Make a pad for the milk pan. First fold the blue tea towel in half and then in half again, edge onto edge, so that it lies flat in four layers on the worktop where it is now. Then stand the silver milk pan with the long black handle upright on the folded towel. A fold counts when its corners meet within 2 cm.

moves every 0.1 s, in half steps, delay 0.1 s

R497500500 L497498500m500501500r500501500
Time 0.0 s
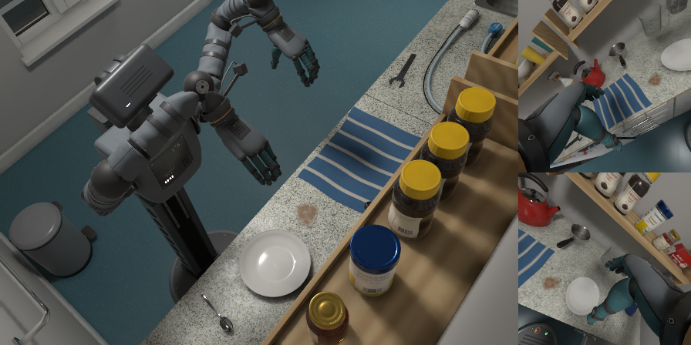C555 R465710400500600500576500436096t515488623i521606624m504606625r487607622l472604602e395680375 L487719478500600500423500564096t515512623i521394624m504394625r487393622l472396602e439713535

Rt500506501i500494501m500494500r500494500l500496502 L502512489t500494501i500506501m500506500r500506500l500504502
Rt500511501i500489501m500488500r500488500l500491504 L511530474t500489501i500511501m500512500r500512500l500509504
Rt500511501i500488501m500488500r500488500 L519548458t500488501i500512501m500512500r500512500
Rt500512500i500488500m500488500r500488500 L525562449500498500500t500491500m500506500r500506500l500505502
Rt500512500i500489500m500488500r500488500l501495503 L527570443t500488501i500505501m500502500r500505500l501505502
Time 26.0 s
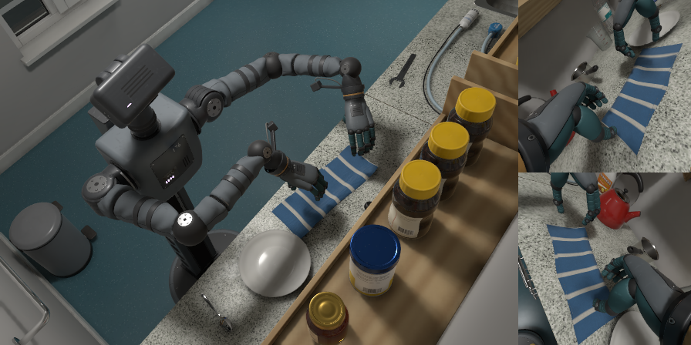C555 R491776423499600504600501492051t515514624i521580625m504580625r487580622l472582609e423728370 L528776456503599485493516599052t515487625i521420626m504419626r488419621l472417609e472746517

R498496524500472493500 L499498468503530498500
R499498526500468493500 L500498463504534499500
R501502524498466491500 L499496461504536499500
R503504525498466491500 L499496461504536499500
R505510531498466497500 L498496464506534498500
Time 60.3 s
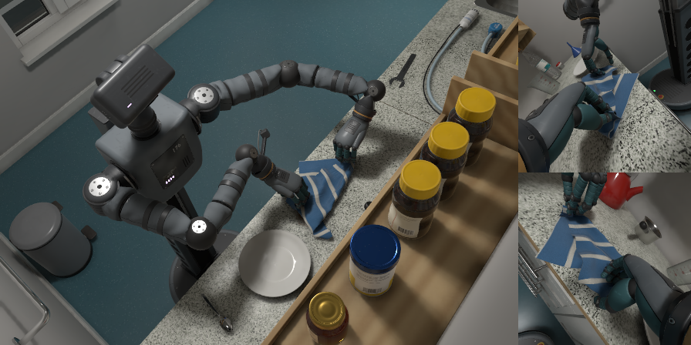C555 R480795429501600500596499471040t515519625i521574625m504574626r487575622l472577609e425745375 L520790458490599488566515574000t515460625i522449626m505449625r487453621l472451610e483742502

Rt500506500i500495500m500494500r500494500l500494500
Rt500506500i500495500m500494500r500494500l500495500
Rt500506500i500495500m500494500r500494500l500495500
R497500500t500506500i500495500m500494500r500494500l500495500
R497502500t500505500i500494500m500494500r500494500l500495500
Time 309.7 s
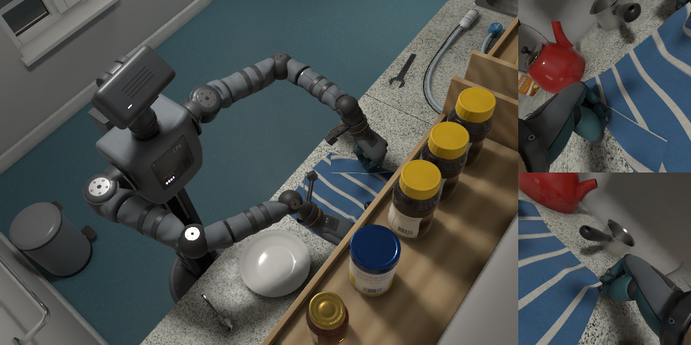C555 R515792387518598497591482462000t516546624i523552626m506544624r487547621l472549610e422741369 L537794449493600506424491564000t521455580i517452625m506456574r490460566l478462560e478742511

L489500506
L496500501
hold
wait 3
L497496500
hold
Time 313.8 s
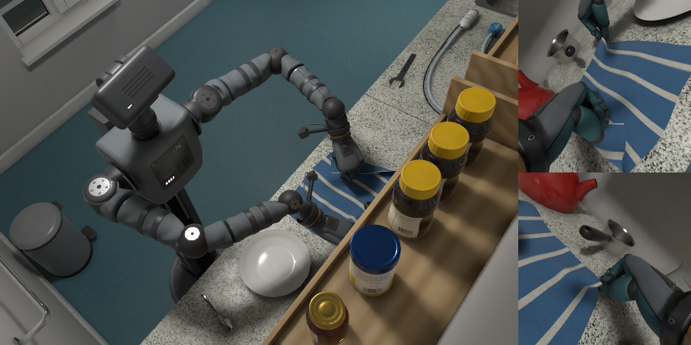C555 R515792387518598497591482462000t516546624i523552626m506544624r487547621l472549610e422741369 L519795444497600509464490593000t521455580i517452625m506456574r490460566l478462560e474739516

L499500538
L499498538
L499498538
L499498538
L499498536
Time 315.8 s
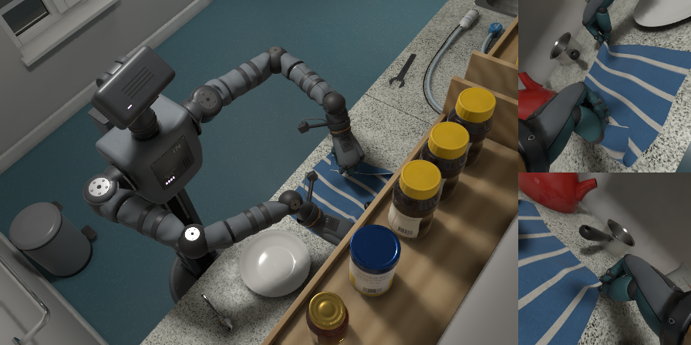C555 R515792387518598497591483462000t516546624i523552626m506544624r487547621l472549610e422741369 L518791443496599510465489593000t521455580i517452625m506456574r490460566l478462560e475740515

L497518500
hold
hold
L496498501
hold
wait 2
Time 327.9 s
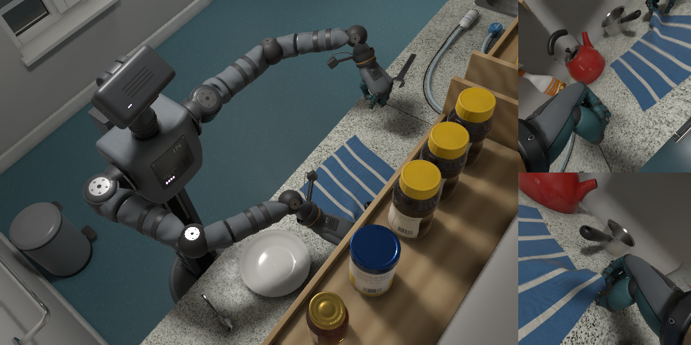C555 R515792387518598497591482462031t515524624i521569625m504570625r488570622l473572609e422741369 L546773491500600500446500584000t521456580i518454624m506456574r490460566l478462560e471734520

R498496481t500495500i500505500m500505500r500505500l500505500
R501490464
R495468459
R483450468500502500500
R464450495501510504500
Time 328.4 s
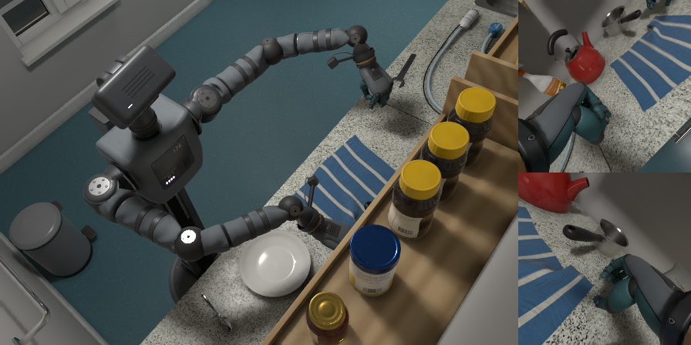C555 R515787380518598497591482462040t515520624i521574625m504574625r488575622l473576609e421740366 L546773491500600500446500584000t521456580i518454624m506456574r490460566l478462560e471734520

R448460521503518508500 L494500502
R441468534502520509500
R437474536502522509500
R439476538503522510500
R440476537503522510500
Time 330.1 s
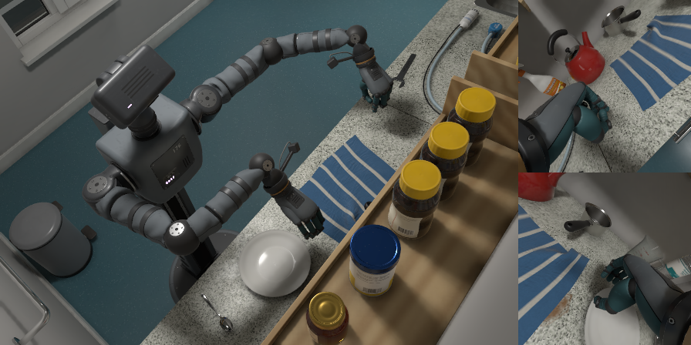C555 R491774394504600497577495436040t515519624i521574625m504575625r488575622l473577609e419727364 L546773491500600500446500584007t519463608i517430629m505453597r490462582l479464568e471734520

Lt498529501i503481496m500460509r499451517l494438516
Lt499512498i503489497m500480500r500477500l498463498
Lt500505499m500493499r500489498l501487495
Ll500493497
Ll500495497
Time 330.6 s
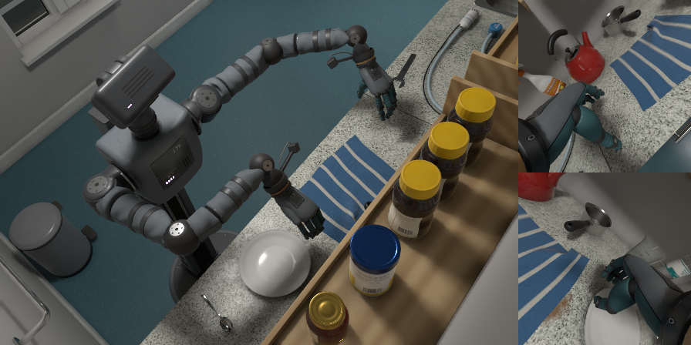C555 R491774394504600497577495436040t515519624i521574625m504575625r488575622l473577609e419727364 L546773491500600500446500584096t515511623i521396625m504395625r488398623l472401605e471734520

hold
R498498501500502500500t500497500i500503500m500503500r500503500l500503500 L496498495t500497501i500503501m500503500r500502500l500503501
R509502516 L495500474499498498500t500492502i500509501m500509500r500508500l500506503
R521506532501504502500 L492502446499494498500t500489501i500512500m500512500r500511500l500510504
R532510546502508503500 L493506423500492500500t500488500i500511499m500512500r500511500l500512503
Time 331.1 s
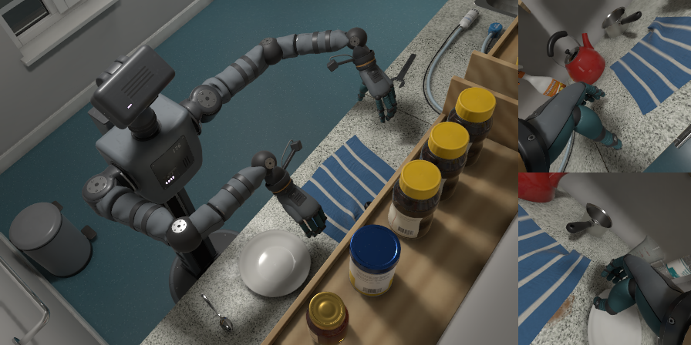C555 R493774396504600497576496435045t515517624i521577625m503577625r488577622l473579609e421727366 L546774487500600500445500583092t515508624i521402626m504400625r488399622l473404607e471734520

R537514553502508503500 L495506409499490498500t500489499i500509499m500512500r500511500l500513502
R532526543501506502500 L496506401499490498500t500489500i500512500m500512500r500511500l499508500
R521538532503506500500 L493508400499490498500t500487500i500512500m500512500r500511500
R510540517 L493518410499492498500t500489500i500506500m500506500r500511500
R501536504 L493530430499494498500t500496500i500504500m500505500r500505500
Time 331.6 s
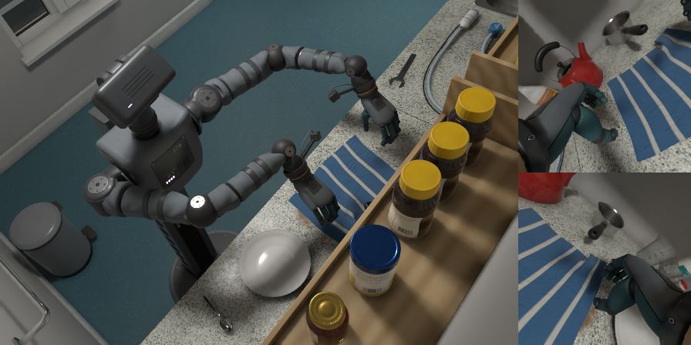C555 R502782408500600500571500430046t515517624i521577625m503578625r488577622l473579609e428731383 L545776461501600500437501578055t515489624i521420625m504418625r488416622l472420610e474738516

R496520501 L495540459t500497500m500503500r500504500
L495542484500498500500t500494500i500504500
L496526498t500499500i500501500
R497498500 L496508501t500495500i500503500m500502500
Lt500501500i500499500m500501500
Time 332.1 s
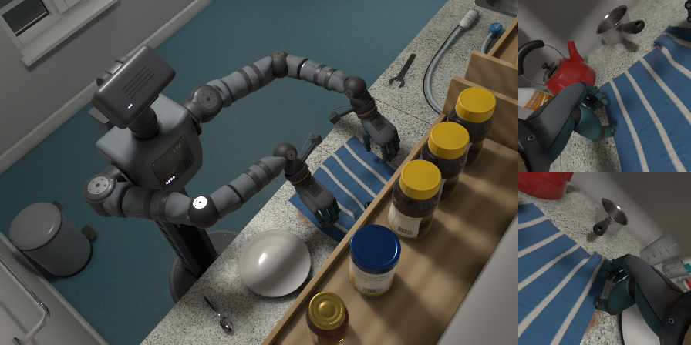C555 R502785408501600500571499430046t515517624i521577625m503578625r488577622l473579609e429733384 L545785454501600500435501576045t515483624i521424625m504422625r488422622l472420609e477741513

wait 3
Lt500501500
R496498498 L497496500
hold
L497498500
hold
hold
R494522499 L497522500
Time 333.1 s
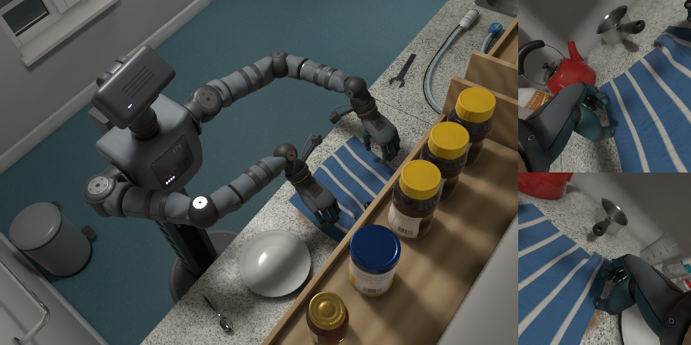C555 R502785408501600500571499430046t515517624i521577625m503578625r488577622l473579609e429733384 L545785454501600499436501576046t515484624i521423625m504423625r488422622l472420609e477741512

R493544500497498500500e499534506 L496544501498500501500
R494546499e502540509 L494546499
R496534501500500500500e499538508 L497534500
R496518501 L496518501
hold
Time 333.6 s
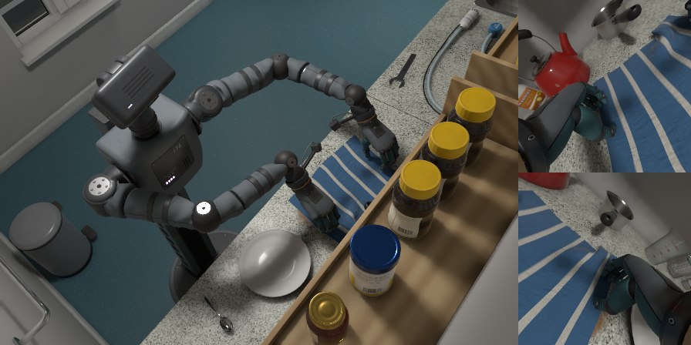C555 R502794408501600499572498431046t515517624i521577625m503578625r488578622l473579609e428741384 L545794453501600499436501576046t515484624i521423625m504423625r488422622l472420609e476743512

hold
hold
R496500498
R496502498 L497500500
R496504498
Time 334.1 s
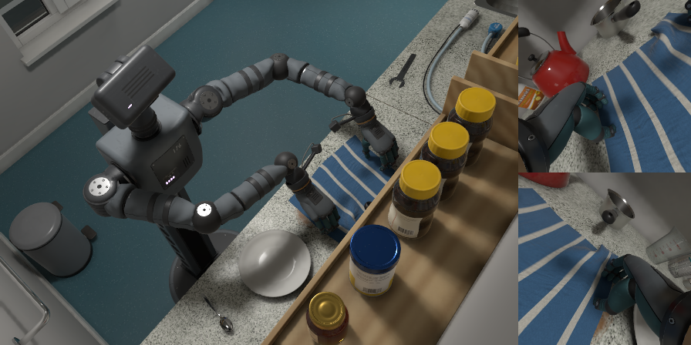C555 R502795408501600499572499431046t515517624i521577625m503578625r488578622l473579609e428742384 L545795454501600499436501576046t515484624i521423625m504423625r488422622l472420609e476743512

R496504501 L496502498
R496506501
L497502500
Rt500503501i500498501m501498501r500497500l500497500 Lt500497500i500502500m500503500r500503500l500502500
R496508498t500505501i500496501m501496501r500495500l500495500 L497504500t500495500i500504500m500505500r500505500l500504500
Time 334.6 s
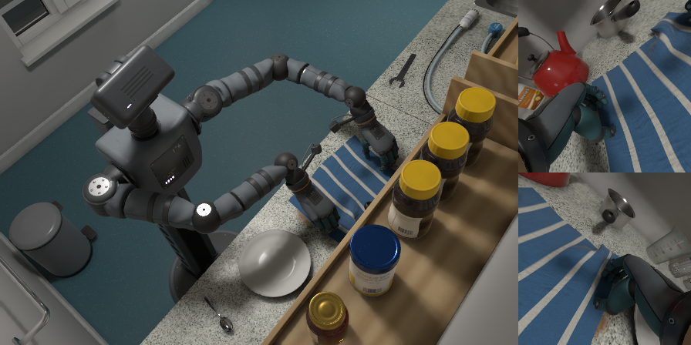C555 R502796408501600499572499431046t515517624i521577625m504577625r488577622l473579609e428742384 L545795454501600499436501576046t515484624i521423625m504423625r488422622l472420609e477744512

Rt500505500r500495500l500495500 Li500504500r500505500
R496508498t501506500i500494500m500495500r500495500l500495500 Li500504500m500505500r500506500l500504500
Ri500493500m500494500r500495500l500495500 Lt500496500i500504500m500505500r500506500l500504500
Rt501505500i500493500r500495500l500495500 Lt500496500i500504500m500505500r500506500l500504500
R496506498t500506500i500493500m500495500r500495500l500495500 L497506500t500496500i500504500m500505500r500506500l500504500
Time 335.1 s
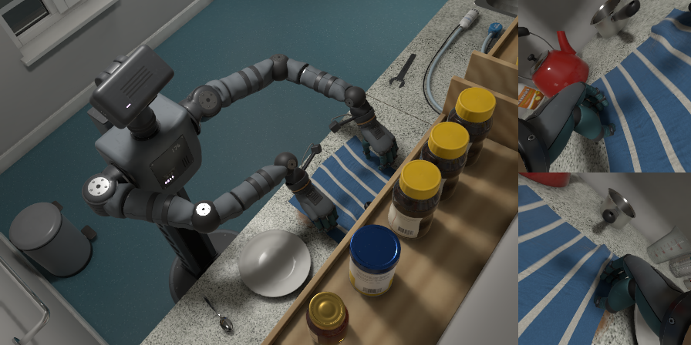C555 R501795408501600499572499431035t515520625i521569626m504571626r488570622l473571609e428742385 L545795454501600499435501576036t515481624i521429625m504431625r488431622l472426609e477744512

Ri500493500m500494500r500495500l500495500 Lt500495500i500504500m500505500r500506500l500505500
Rt500506500i500493500m500494500r500494500l500495500 Lt500495500i500504500m500505500r500506500l500505500
Rt501507500i500493500m500494500r500494500l500495500 Lt500495500i500504500m500505500r500506500l501506500
Rt501507499i500493499m500494499r500494500l500495500 Lt500494500i500504500m500505500r500506500l501506500
Rt501508499i500493499m500494499r500494500l500495500 Lt500494500i500504500m500505500r500506499l500506500
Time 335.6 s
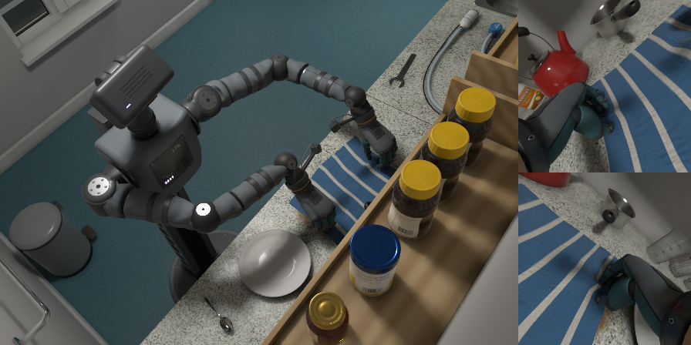C555 R501795408501600499572499431021t515525625i521559626m504562626r488561622l472564609e428742385 L545795454501600499435501576025t515477625i521435625m504438625r488440622l472434609e477744512

Rt500507500i500493500m500495500r500494500l500495500 L496504498t500494500i500504500m500505500r500506499l500506500
Rt500506500m500496500r500494500l500495500 Lt500494500i500504500m500505500r500506500l500506500
Rt500506500i500494499m500496500r500494500l500495500 Lt501494500i500504500m500505500l500506500
R496508498t500507499i500494498m500495500r500494500l500495500 L497506500t501494500i500504500m500505500r500505500l500506500
Rt500508499m500495500r500494499l500495500 Lt501493500i500504500m500505500r500505500l500506500
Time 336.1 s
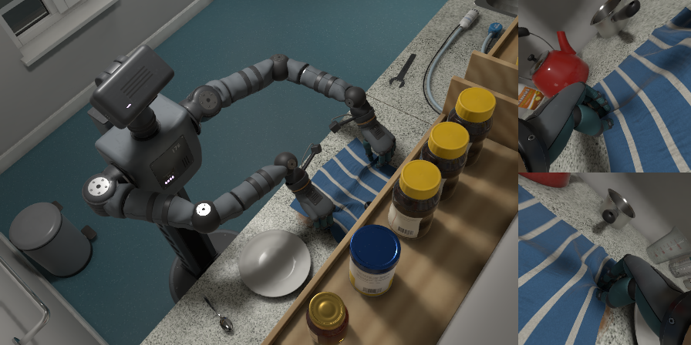C555 R502795408501600499572499431005t515532625i521550626m504555625r488552622l472556609e428742384 L545795453501600499435501576011t515469625i521441625m504446625r488448622l472443610e477744512

Rt501505500i500497499m500495500l500495500 Lt500493500i500504500m500505500l500506500
Rt501502500m500495500l501495500 Lt500493500i500505500m500505500l500505500
Rt501504499i499499500m500497500r500499500 Lt500493499i500505500
Rt502518494i498491497m500496498 Lt500495499i500505500m500504499
Rt504532487i498484493m500494496 Lt500497499i500505499m500501499
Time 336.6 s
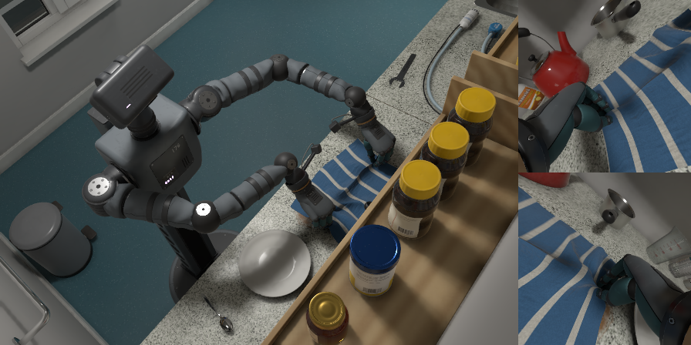C555 R502795408501600499572499431001t514534625i521550625m504549626r488547621l473549609e428742384 L545795453501600499435502576001t515464625i521447626m504450626r488453622l472451610e477744512

Rt506541479i498478489m501491494 Lt501495499i500505499m500502499
Lt502481494i499508497m501506497
Rt507540479 Lt504467486i498515493m501510495
L494506502t506458478i498521489m501513493
R496508501
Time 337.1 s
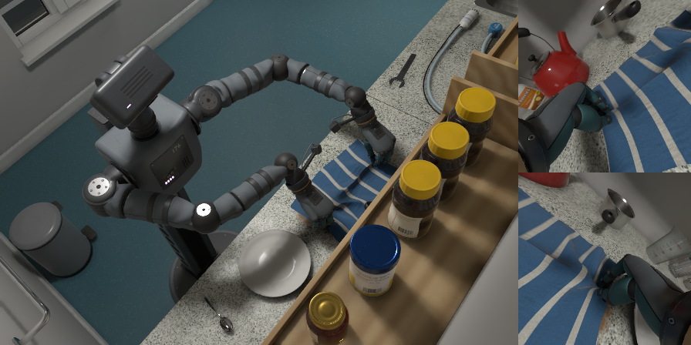C555 R502795407501600499572498430000t514536625i521549625m507551625r488547621l473549609e428742384 L545795453501600498435502576000t514463625i518448626m504450626r488453622l472451610e477744512

L496506501
hold
hold
hold
R492482503 L495480504
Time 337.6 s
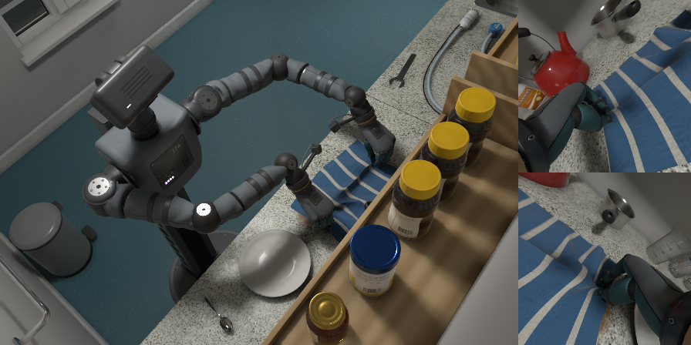C555 R502796407501600499572498430000t514536625i521549625m507551626r488547621l473549609e428742385 L545795454501600499435502576000t515462625i520448626m506450626r488453622l472451610e477744512

R488456507501500502500 L494454509501500502500
R474442515504502502500i498478489 L482440519502502503500
R455444523506502505500 L465442526505504504500
R444454532508504507500 L454454532506504505500
R439466538508504507500 L448466534508504507500
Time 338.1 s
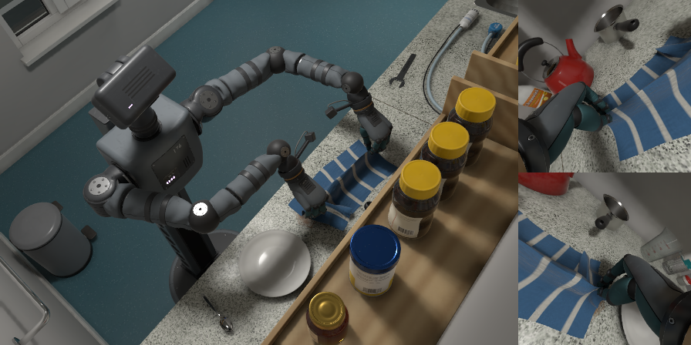C555 R495784412498600502571503430000t514537624i521550625m507551625r488547621l473549609e428736382 L541783458499600502437498578000t515462625i520448626m506449627r488453622l472451610e474739516

R438472541506504508500e498458501 L448472534507504510500
R440472540506504508500e498442504 L448472534506504508500
R440472540508504507500e496442508 L446472535508504507500
R437472539509504508500e494450509 L446472535508504507500
R437470539509504508500e494448515 L448470534508504507500
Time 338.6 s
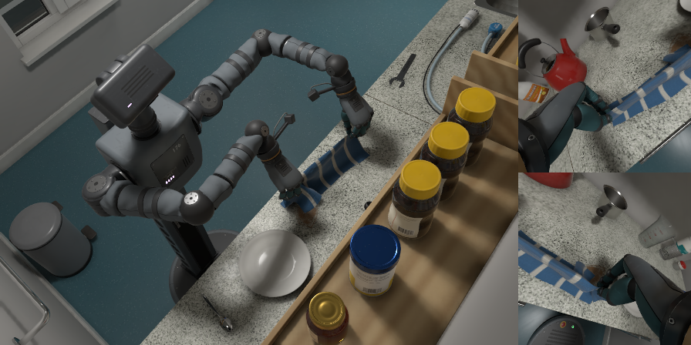C555 R479776424492599509568512427000t514537624i521550625m507551625r488547621l473549609e427724381 L526776469492599509440488579000t515462625i520448626m506449627r488453622l472451610e466729524

R438470541509504508500e492446519 L448472534508506507500
R440472540506504508500e490448520 L448472534506506508500
R442474536506504508500e492460519 L451474531506504508500m499515492
R450478530508504507500e497482512 L457478527508502507500
R461484521e503502508 L467482519506502505500
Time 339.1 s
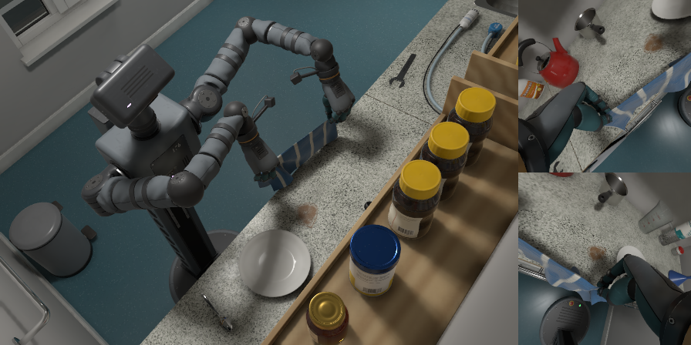C555 R463768435486598516563521426000t514537624i521550625m507551625r488547621l473549609e424710385 L513768478486598516445479581000t515462625i521448626m506449627r488453622l472451610e456721530

R478490511502502503500e505508506 L483490510502502503500
hold
R497500500 L497500502
hold
hold
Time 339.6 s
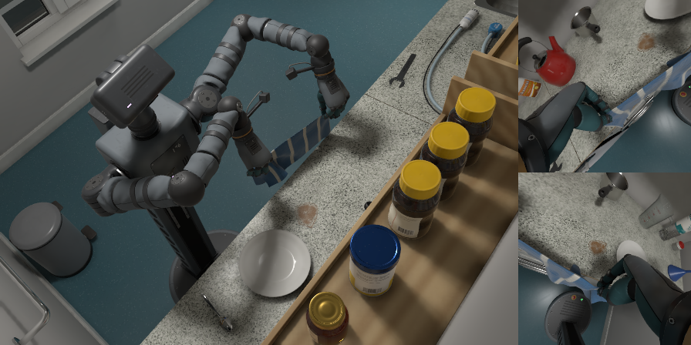C555 R459766437484597518562524425000t514537624i521550625m507551625r488547621l473548609e425710385 L510766481484597518446476581000t515462625i521448626m505449627r488453622l472451610e453719531

L497498500
hold
hold
hold
hold
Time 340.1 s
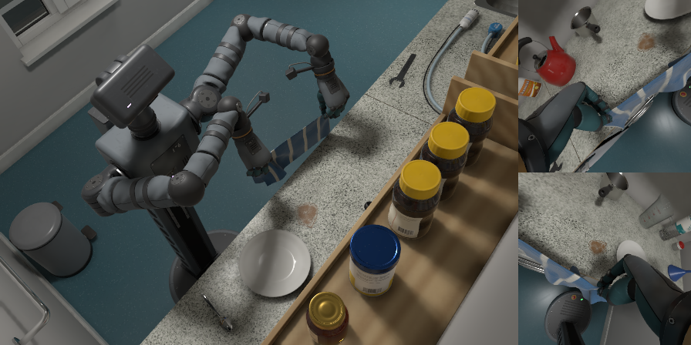C555 R459766437484597518562524425000t514537624i521550625m507551625r488547621l473548609e425710385 L510766481484597518446476581000t515462625i521448626m505449627r488453622l472451610e453719531

hold
hold
hold
hold
hold
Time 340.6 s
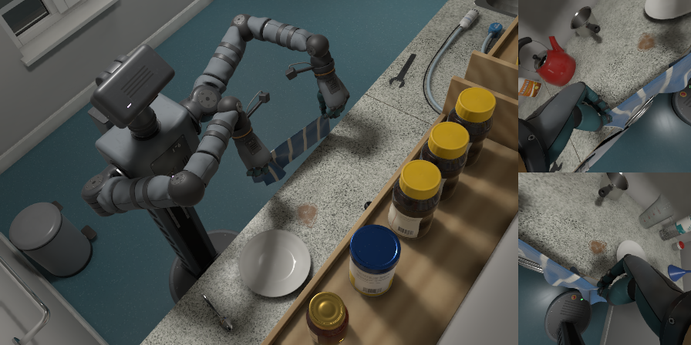C555 R459766437484597518562524425000t514537624i521550625m507551625r488547621l473548609e425710385 L510766481484597518446476581000t515462625i521448626m505449627r488453622l472451610e453719531

hold
hold
hold
hold
hold
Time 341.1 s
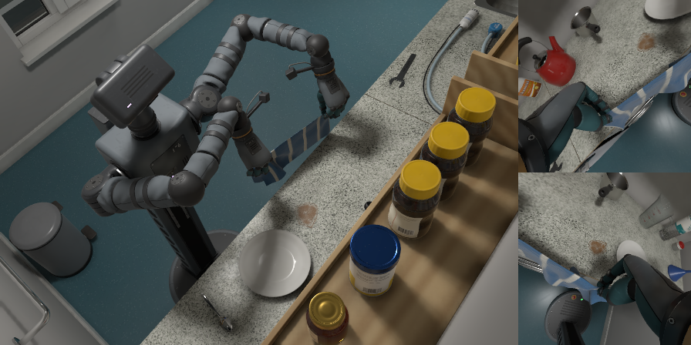C555 R459766437484597518562524425000t514537624i521550625m507551625r488547621l473548609e425710385 L510766481484597518446476581000t515462625i521448626m505449627r488453622l472451610e453719531

hold
hold
hold
hold
hold
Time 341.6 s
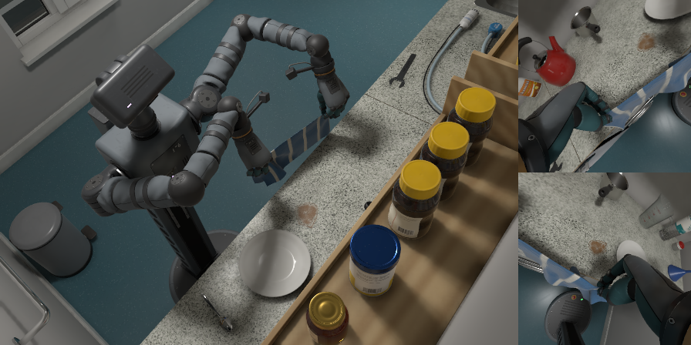C555 R459766437484597518562524425000t514537624i521550625m507551625r488547621l473548609e425710385 L510766481484597518446476581000t515462625i521448626m505449627r488453622l472451610e453719531

R509510486e498498494 L511510484
R525520469499498498500e498502487 L526520468
R535522457497498502500 L535522457
R538522454493498508500 L538520454
R538524454493498508500 L537524455500500497500
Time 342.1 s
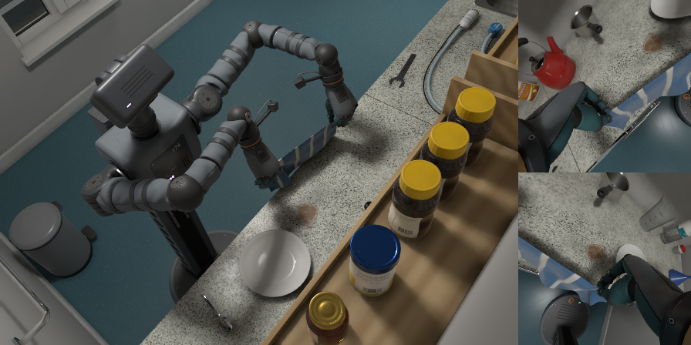C555 R466771430482597516562524425000t514537624i521550625m507551625r488547621l473548609e424711383 L516770473484597518446476581000t515462625i521448626m505449627r488453622l472451610e460724527

R535528457494498505500 L535528457
R532534459492498503500e509532498 L532534459
R531538462493498500500e512548496 L530538460
R530542463494498499500e511554494 L531540462
R530542463494500499500e508554497 L530540463
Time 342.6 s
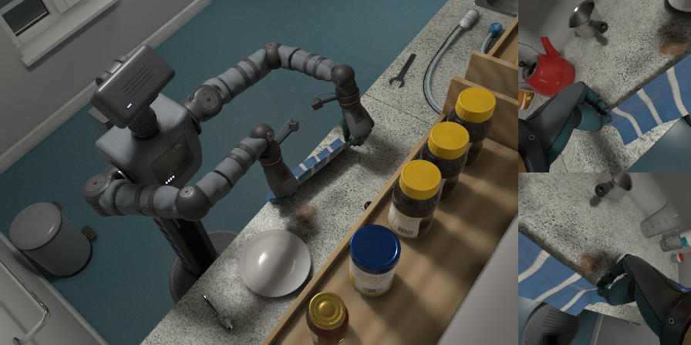C555 R476780419478597510563522425000t514537624i521550625m507551625r488547621l473548609e426719381 L527780461485597518446477581000t515462625i521448626m505449627r488453622l472451610e473737517

R530542463494500499500e508552501 L527542463e531536455
R528540464494498499500e505550504 L528540464e527528455
R523534468496498501500e505538506 L525534469
R517526475496500501500e504530509 L517526475
R508514487e503518508 L508512487
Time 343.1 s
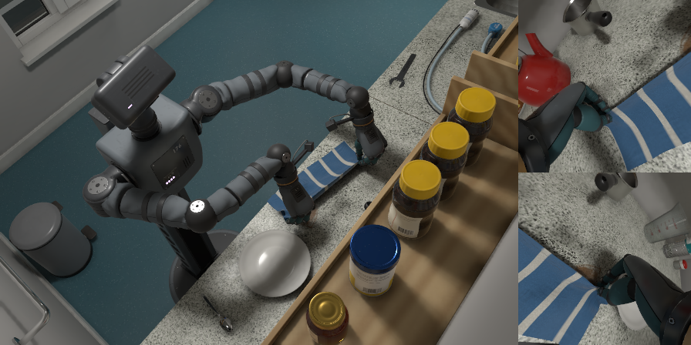C555 R484791409476597505563520425000t514537624i521550625m507551625r488547621l473548609e428732380 L535791452485597518446476581000t515462625i521448626m505449627r488453622l472451610e480746506

hold
hold
hold
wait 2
Rt506537480i497479489l500501500
Rt504527487i499488494m497495496r499505501l499505501 L497498500t504471486i499513493m499508494r499495500l499495500
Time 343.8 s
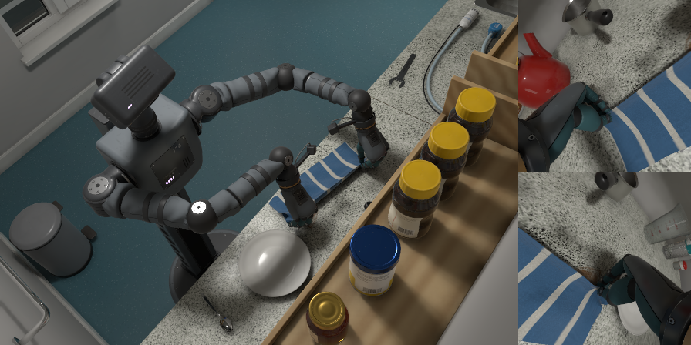C555 R485792408477597504563519425000t514537624i521550625m507551625r488547621l473548609e428734381 L536792451485597518446477581000t515462625i521448626m505449627r488453622l472451610e481747504

Rt502507497i500505500m497507499r499513501l498514501 Lt501493496i500495500m499495498r499486501l499489500
Rt500491500i499514500m499514500r499517500l499517500 Lt501509499i501486500m499486499r500484500l500484500
Rt500487501i498515500m499514501r500512500 Lt501513500i501486500m500487499r501489500
Rt500485502i498514500m499510501r501509499l501506499 Lt500515501i501489499m500488499r501492499
Rt500493501i499506500m499504500r501505500l501504500 Lt500507501i500496500m500496500l501495499
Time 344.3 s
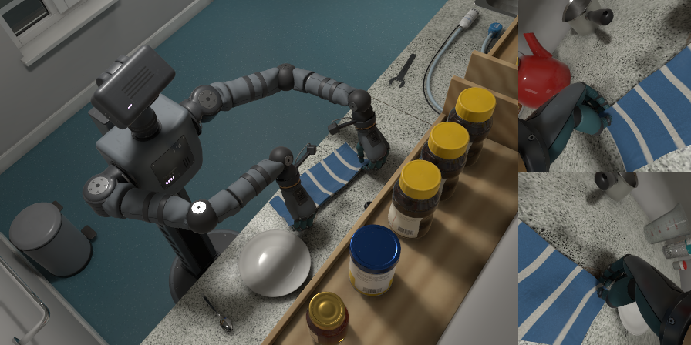C555 R485792408476597504563519425014t515533624i522561626m505563625r487562622l472565610e428734381 L536792451485597518446477581015t515467624i521437626m504438626r487438622l472436610e481747504

Rt500499500i500501500m500501500l501503500 Lt500501500m500499500
Li500501500
Li500501500
hold
hold
R497478500t500495500i500505500m500505500r500505500l500505500 L496478501t500507500i500494500m500494500r500493500l500493500
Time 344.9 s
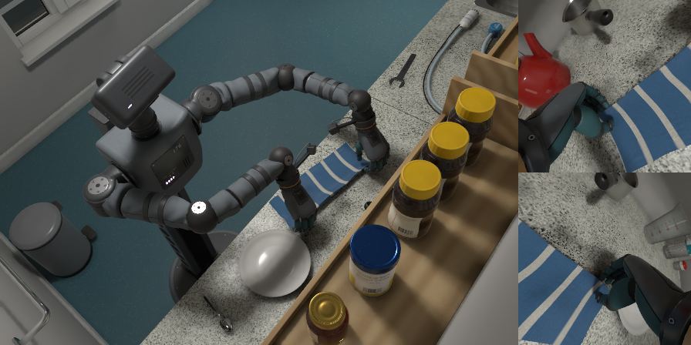C555 R485792408477597504563519425024t515527624i521567626m504567625r488567622l473569609e428734381 L536792451485597518446477581024t515473624i521433625m504433625r488433621l472432609e481747504

R496456501t500489500i500511500m500511500r500511500l500511500 L498456501t500512500i500488500m500488500r500488500l500487500
R489442498500496497500t500488500i500512500m500512500r500511500l500511500 L503440508497504500500t500512500i500488500m500488500r500488500
R483438498501490494500t500491500r500508500l500508500 L511434514496510498500l500493500
R483450498501482492500 L518442524491518494500
R482468499502474489500 L523456531487524492500
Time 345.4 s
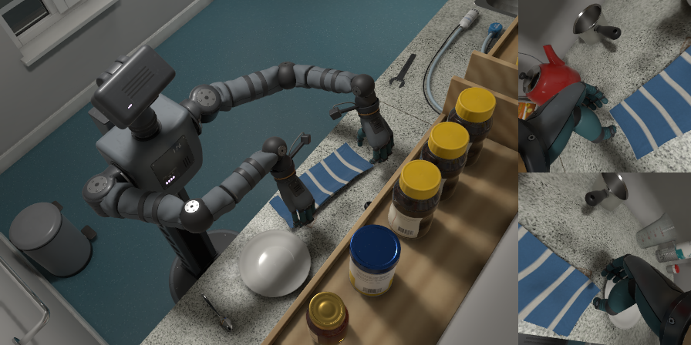C555 R483779408479598504568517428049t515515624i521579626m504579625r488579622l473581610e426728378 L538779453487598516450479584049t515485624i521421625m504421625r488421621l472419609e482744503

R480476500500470487500 L530464537487528492500
R480478500500470487500 L533466538487528492500
R479478498502470489500 L530470537487528492500
R478478497503470488500 L528472534487526492500
R478480497503472488500 L521476529490520493500
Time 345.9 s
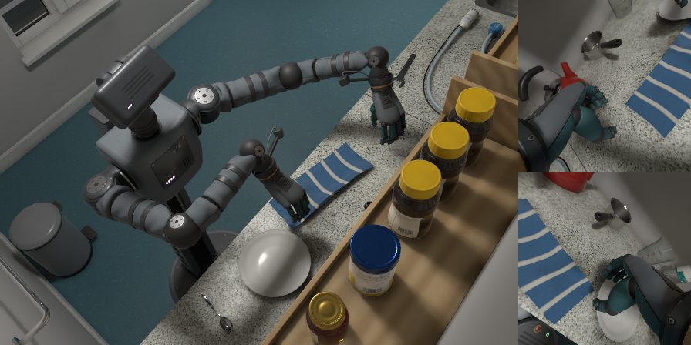C555 R479773407491600500587508451050t515514624i521579626m504580625r488580622l473582610e420724367 L548769463496600505473495596050t515486624i521421625m504421625r488420621l472418609e485740498

R480482497502474489500 L514480522494516495500
R482484499500478490500e481504474 L505488514498510497500
R484486499500482493500e486506481
R490492500501490494500e493504490
Re498502497 L493502500500500500500
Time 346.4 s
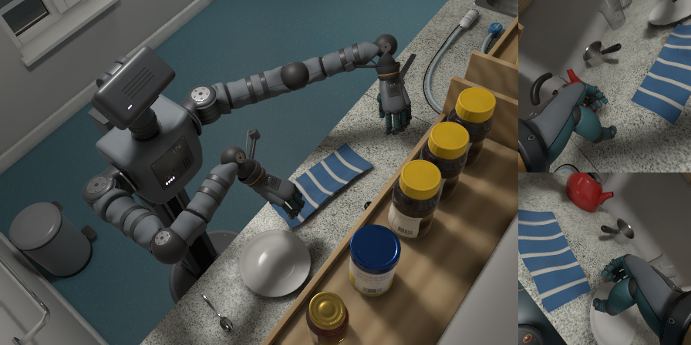C555 R476768407500600500595500470050t515514624i521579626m504580625r488580622l473582610e414723358 L552766466500600500483500599050t515486624i521421625m504421625r488420621l472418609e488731488

hold
hold
R496498498
hold
R497500502500496500500t500506500i500495500m500495500r500495500l500497500
